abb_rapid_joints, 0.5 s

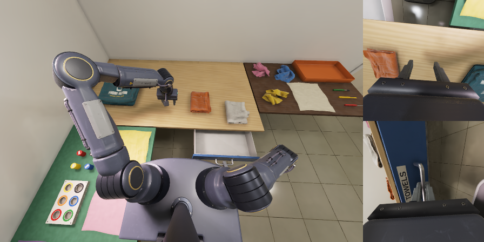R joints 65 98 -25 120 -57 -105 -130, 213 -279 677, 87 0 -50, -50 -1 -87, 10. L joints 6 46 30 97 124 -54 -127, 512 104 933, 14 0 -99, -1 100 0, 54. Torso joints 549. Base. Head 3 60. Camera 40 2 1545, 49 3 -87, 5 -100 0
T_ROB_R: MoveAbsJ [64.6,98.1,-25.3,120.5,-56.8,-104.9,-129.6], vmax, fine, tool0;
T_ROB_R: g_MoveTo 9.8;
T_ROB_L: MoveAbsJ [6.0,45.7,29.6,96.6,124.4,-54.3,-126.9], vmax, fine, tool0;
T_ROB_L: g_MoveTo 54.3;
Set_torso [548.9];
Set_base [0.0,0.0,0.0];
Set_head [2.9,60.3];

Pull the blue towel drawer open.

T_ROB_R: MoveAbsJ [70.9,98.2,-26.4,119.8,-62.3,-103.5,-132.4], vmax, fine, tool0;
T_ROB_R: g_MoveTo 0.4;
T_ROB_L: MoveAbsJ [6.0,45.7,29.5,96.7,124.2,-54.1,-126.8], vmax, fine, tool0;
Set_torso [550.1];
Set_head [3.1,60.3];
